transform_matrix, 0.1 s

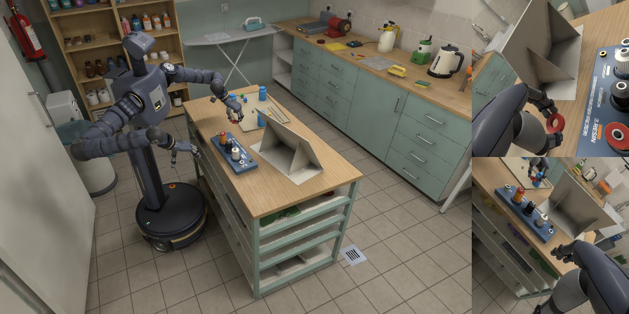R 432 -363 1093, 0 0 -100, 56 83 0, 96, tips 15 -12 123, 21 106 124, 4 106 125, -13 107 122, -28 104 102. L 513 139 1008, 0 0 -100, -100 4 0, 29, tips 15 -23 124, 24 -67 125, 6 -68 126, -10 -43 56, -22 -42 51. Base. Camera 994 -1260 1930, -26 73 -63, 96 29 -5
right matrix: -0.826 0.564 0.005 0.432 0.564 0.826 0.000 -0.363 -0.004 0.002 -1.000 1.093; gripper: 0.096; thumb: 0.015 -0.012 0.123; index: 0.021 0.106 0.124; middle: 0.004 0.106 0.125; ring: -0.013 0.107 0.122; little: -0.028 0.104 0.102
left matrix: -0.044 -0.999 -0.001 0.513 -0.999 0.044 0.002 0.139 -0.002 0.001 -1.000 1.008; gripper: 0.029; thumb: 0.015 -0.023 0.124; index: 0.024 -0.067 0.125; middle: 0.006 -0.068 0.126; ring: -0.010 -0.043 0.056; little: -0.022 -0.042 0.051
base: 0.000 0.000 0.000

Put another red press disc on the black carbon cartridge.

right matrix: -0.826 0.564 0.005 0.432 0.564 0.826 0.001 -0.363 -0.003 0.003 -1.000 1.093
left matrix: -0.095 -0.996 0.000 0.515 -0.996 0.095 -0.003 0.084 0.003 -0.001 -1.000 1.009; gripper: 0.014; thumb: 0.016 -0.034 0.122; index: 0.023 -0.062 0.124; middle: 0.006 -0.062 0.124
